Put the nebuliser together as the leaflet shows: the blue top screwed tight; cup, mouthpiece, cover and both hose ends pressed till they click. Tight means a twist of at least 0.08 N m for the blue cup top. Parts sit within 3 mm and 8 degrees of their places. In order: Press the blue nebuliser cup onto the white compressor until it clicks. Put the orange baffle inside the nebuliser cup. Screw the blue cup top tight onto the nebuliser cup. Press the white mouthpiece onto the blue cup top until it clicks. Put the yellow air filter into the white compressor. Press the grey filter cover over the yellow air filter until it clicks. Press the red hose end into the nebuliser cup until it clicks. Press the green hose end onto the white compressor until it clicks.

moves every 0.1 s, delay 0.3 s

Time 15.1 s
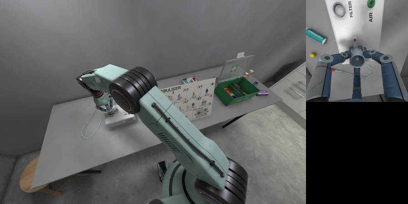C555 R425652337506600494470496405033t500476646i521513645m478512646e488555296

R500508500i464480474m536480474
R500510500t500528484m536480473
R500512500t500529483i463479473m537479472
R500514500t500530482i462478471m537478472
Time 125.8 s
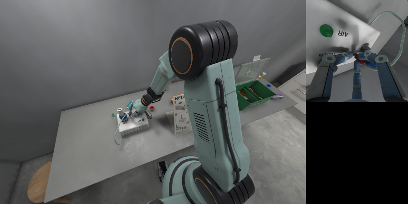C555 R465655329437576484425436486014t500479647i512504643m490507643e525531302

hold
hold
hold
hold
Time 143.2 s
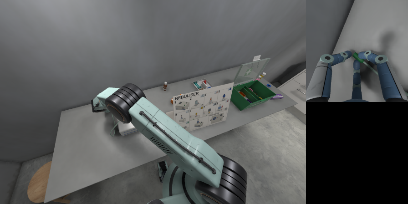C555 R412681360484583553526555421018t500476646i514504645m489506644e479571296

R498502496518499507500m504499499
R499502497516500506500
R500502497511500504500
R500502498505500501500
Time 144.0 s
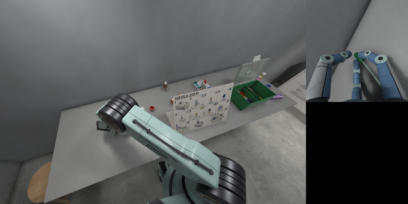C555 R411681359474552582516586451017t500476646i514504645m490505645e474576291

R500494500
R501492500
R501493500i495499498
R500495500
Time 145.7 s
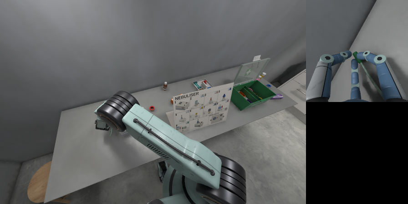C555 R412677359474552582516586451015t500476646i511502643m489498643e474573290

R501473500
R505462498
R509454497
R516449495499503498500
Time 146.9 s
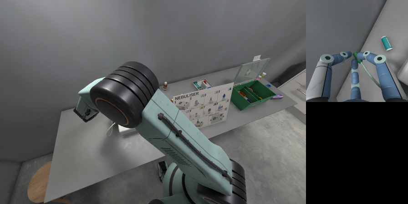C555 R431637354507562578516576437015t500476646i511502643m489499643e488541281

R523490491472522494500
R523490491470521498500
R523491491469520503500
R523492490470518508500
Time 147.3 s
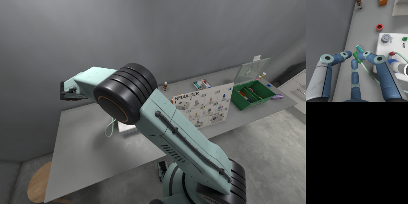C555 R444630348544578545502549413015t500476646i511502643m489499643e488545285

R523493489472517512500
R524493487474517517500
R525495486476517521500
R527497483480517524500
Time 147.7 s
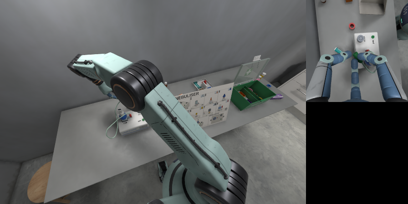C556 R454626342546589493474506404014t500476646i510504643m490498643e493549296

R529501481484516527500
R534509478488516530500
R538518479493517529500
R539530483497515526500
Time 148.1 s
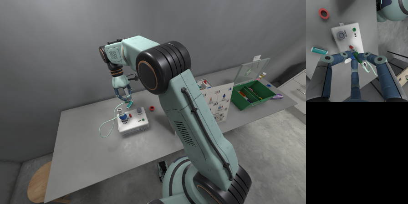C556 R463624335513588455457464417014t500476646i510504643m490498643e509539301

R536540488500512520500
R525543493501508513500
R515540497501504507500
R507531499501502503500
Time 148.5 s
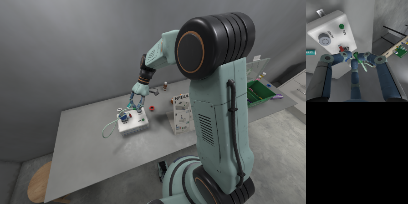C555 R477631326464578448460437433014t500476646i510504643m490498643e529527299

R502521500
R501511500
R500504500
hold
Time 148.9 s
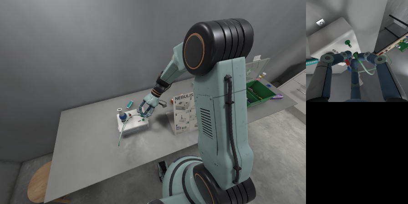C556 R485647324450572452464432436014t500476646i510504643m490498643e533532306

hold
hold
hold
hold
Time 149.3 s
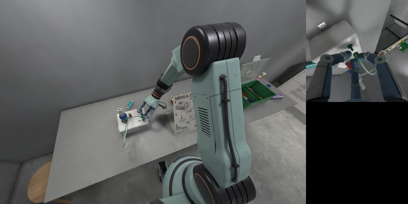C555 R485651324450573453464433436014t500476646i510504643m490498643e533533307

hold
hold
hold
hold
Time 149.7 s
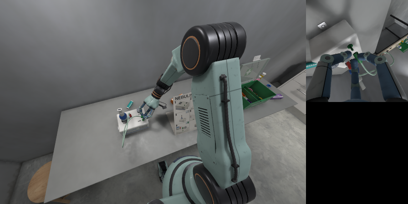C555 R485650324450573453463433435014t500476646i510504643m490498643e533533307

R496502499
R493505498
R494507499
R496506500
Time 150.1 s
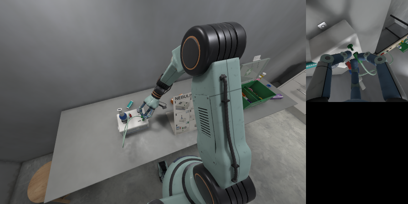C555 R485650324450573453463433435014t500476646i510504643m490498643e533533307

R499504500
hold
hold
hold
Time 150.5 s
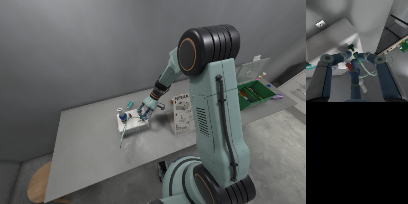C555 R483653324450573453463433436014t500476646i510504643m490498643e531535308

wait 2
R499502500
R499504500
R500504500
R501503500
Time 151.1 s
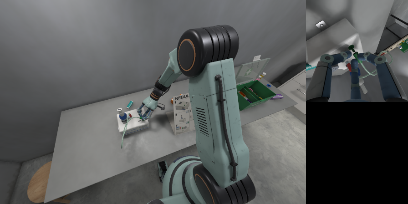C555 R483653324450573453463433435014t500476646i510504643m490498643e531535309

hold
R501501500
hold
R502500501
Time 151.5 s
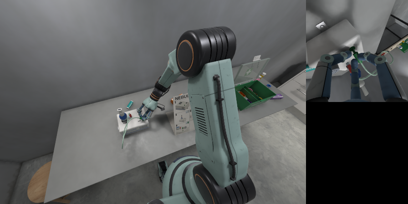C555 R483655324450573453463433436014t500476646i510504643m490498643e531536309

R503500501
R503500501
hold
R502500500
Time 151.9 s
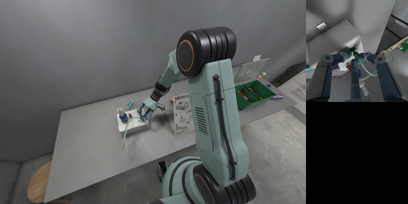C555 R484655324450573453463433435014t500476646i510505643m490498643e531536310

hold
hold
hold
hold
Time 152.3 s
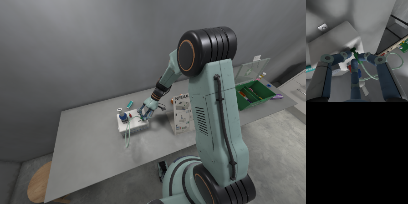C555 R484655324450573453463433435014t500476646i509506643m490497643e532536310

hold
hold
hold
hold
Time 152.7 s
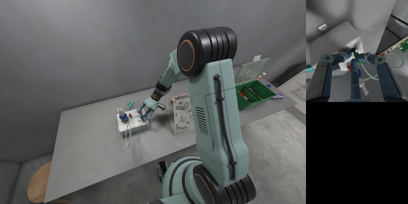C556 R484655324450573453463433435014t500476646i509506643m490497643e532536310

hold
hold
hold
R501500500500500499500
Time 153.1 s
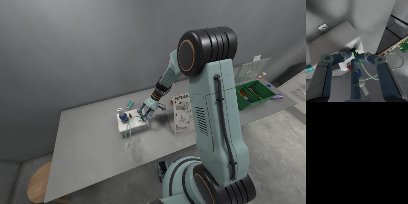C556 R484655324450573453463433435014t500476646i509506643m490497643e532536310

R502500501501500498500
R502500501
R502500501501500499500
R502500500502500498500
R502500500502500498500
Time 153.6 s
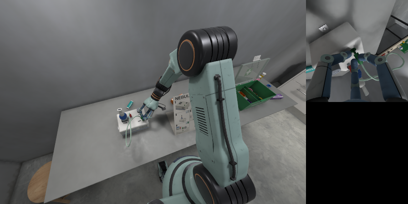C556 R485655325451574453462434435014t500476646i509506644m490497642e532536309

R502500500502500498500
hold
hold
hold
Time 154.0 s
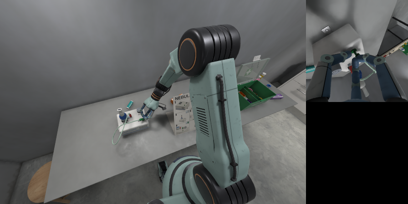C555 R485655325453576455461436434007t500476646i505504641m497497639e532535308

R500500500
hold
hold
hold
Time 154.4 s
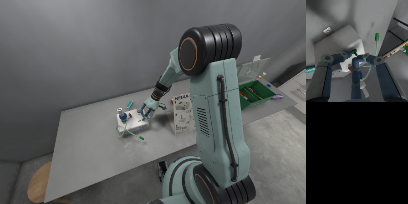C555 R486655325454577456460437433007t500476646i505504641m497497639e532534308

hold
R500498500t500502500i494497496m505504498
R502489501t500498500i517509505m480514507
R502479502500501499500i518509505
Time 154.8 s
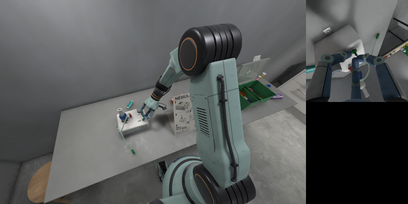C555 R486655325454577456460437433007t500476646i505504641m497497639e532534308

R498472497498503496500m482513506
R491470490496506492500i508504502m492506502
R485472483493512486500
R483475477490517480500i500500501m500501500
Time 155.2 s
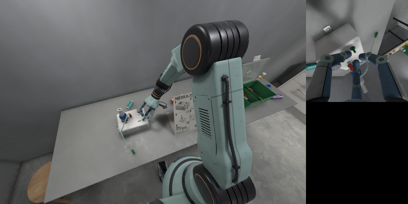C556 R486650325454577456459438433023t500475646i515509644m485506644e533531305

R484482475490520476500
R487491476490522475500
R489499478491523475500
R491505480493524474500
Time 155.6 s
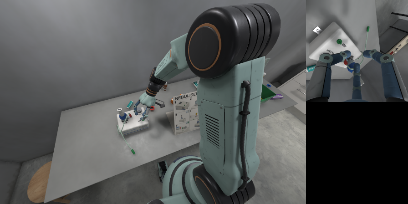C555 R481638319462581456437442448036t500474646i523513646m478512646e531523294

R491508481495524474500
R491509481496524475500
R491511481497525475500
R490513481499525475500
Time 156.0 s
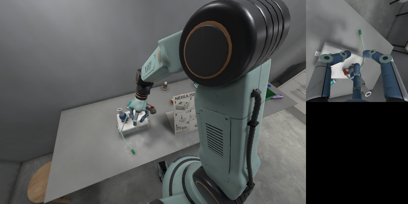C556 R477637308480587455407469481035t500474646i522513647m478512646e527521288

R488515479501525475500
R486517476502524476500
R484520473502520480500
R485522473502516485500
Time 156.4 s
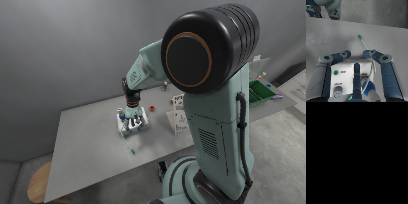C555 R473642300497590456402506518035t500474646i522513647m478512646e519523287

R490519480502510491500
R494515487501505495500
R498508493
R499502498500501500500
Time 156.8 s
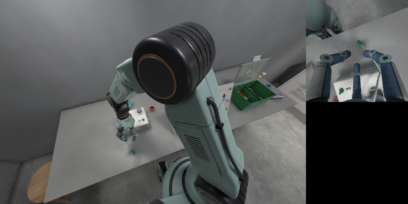C555 R467651289512589457418533546035t500474646i522513647m478512646e508528286

hold
hold
hold
R502509500t500501500i497498499m502499500
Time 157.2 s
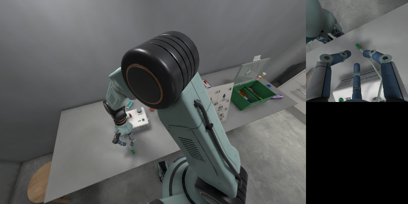C555 R466655285514589457422536551035t500474646i522513647m478512646e504530285

R504520499500502501500t500505498i492495496m507496497
R505527495500504502500t500502500i497498499m502499500
R505529490499504502500t500506498i493496497m507496497
R504531487499503501500t500500501i500500501m500500501
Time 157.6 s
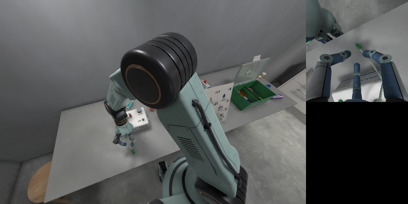C555 R466657285513589457422536551033t500475646i521512647m479512646e504531286

R502529487t500505499i494497498m507496498
R502525487t500500501i500500501m500500501
R502521489t500499501i504502502m497502502
R502515492500500501500
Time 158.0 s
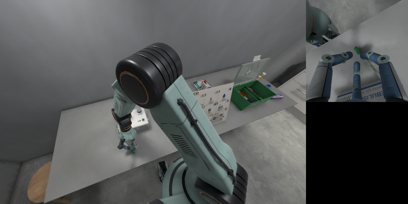C555 R468670280510589456424535555023t500479645i516509645m483509645e499537289

R501510495
R501505498
hold
R500501499
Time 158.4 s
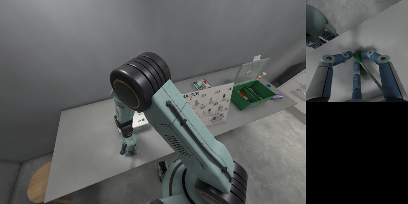C555 R469679276509589456424535555026t500479646i518510646m482510646e495542291

hold
Rm497502501
hold
Rm496503502
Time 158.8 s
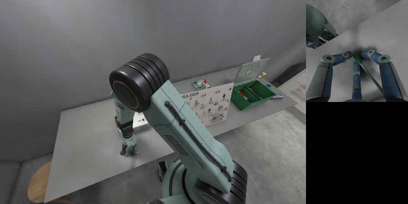C556 R469679276509589456424535555026t500478646i519511647m483509646e494543291

hold
Rm496504502
R501499501
Rm495504503
R501499501
hold
Rm495503502
hold
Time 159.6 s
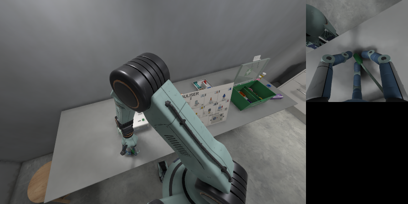C555 R469679276509589456424535555027t500478647i519511647m482511646e494542291

hold
R500500500
R500499500m494502502
hold
R500499501
Rm496501501
hold
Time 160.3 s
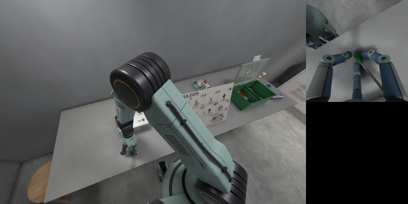C555 R469678276509589456424535555028t500478647i519511647m480512647e495542291

Rt500505500i496498500m505497500
Rm506497499
Rt500505500i495498500m507496499
Rt500505500i495498500m507496499
Rt500505500i496498500m506497499
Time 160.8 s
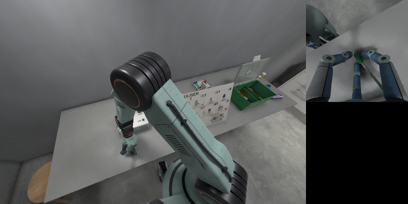C555 R469678276509589456424535555028t500479647i519510647m479512648e495542291

Rt500505500i496497500m505497500
Rt500501500i498499499m503499499
Rt500503498i493496496m508496496
Rt500507495i487493492m513493492
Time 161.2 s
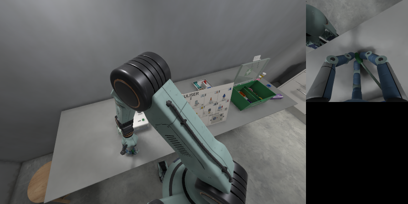C555 R469678276509589456424535555015t500486647i514508647m486507647e495542291

Rt500510494i483492490m517491489
hold
Rm516493490
Rm516494491
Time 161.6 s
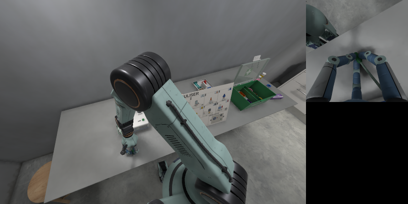C555 R469678276509589456424535555009t500489645i513505646m488505647e495542291

hold
hold
R500488501
R500474504500498502500
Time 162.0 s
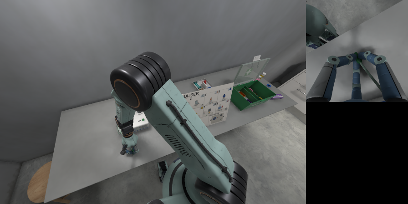C555 R469678276509589456424535555008t500491644i512505646m488504646e495542291

R502462510500493507500
R504458517500487511500
R506461523500481516500
R507470526500476521500
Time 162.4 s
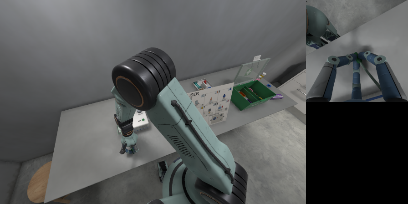C556 R469673277508589456423534554008t500491644i512505646m488505646e498538289

R507478526501474523500
R506483525503473523500i483495491
R506489524504473523500
R507493525505473523500
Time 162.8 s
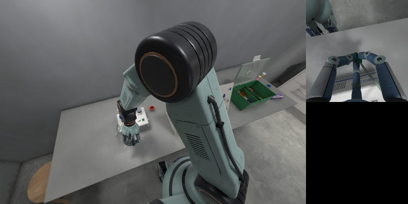C555 R471657286498590457406512531008t500491644i512505646m488505646e511527287

R509495526507473523500t500507497m517495491
R511496528509473523500
R513497531510474522500
R515497535510476521500
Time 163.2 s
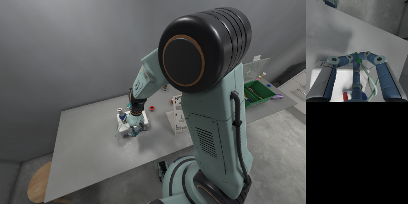C555 R474651297483589458403477491007t500491644i512505646m488505646e520524289

R517498537509480517500
R517499535507486512500
R513503527504491507500
R509506518502496503500
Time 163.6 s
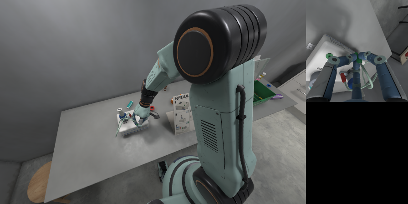C555 R479649311469587462426452452007t500491645i512505646m488505646e527524293

R504504508501499501500
hold
R500500500
hold
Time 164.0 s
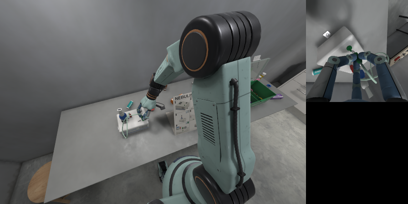C556 R484650323464585462441448439007t500491645i512505646m488505646e530527299

hold
hold
R500504500i482495490m518495490
R500508501
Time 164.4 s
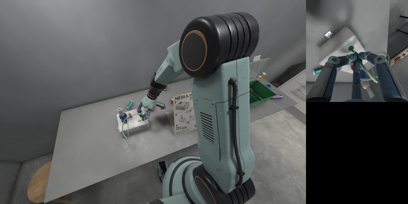C555 R485651324464585463441448439007t500491645i512505646m488505646e530528300

R500506501500500501500
hold
hold
hold
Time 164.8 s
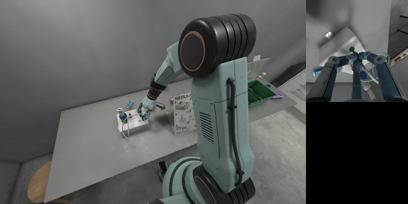C555 R485652324464585463441448439007t500491645i512505646m488505646e530529301

hold
hold
R499503500
R499505500
R500506500
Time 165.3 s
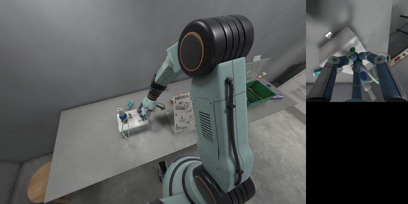C555 R485653324463585463441447439007t500491645i512505646m488505646e530529301

R500505500t500505497i482496490
R500506500
R500507500
R500508500
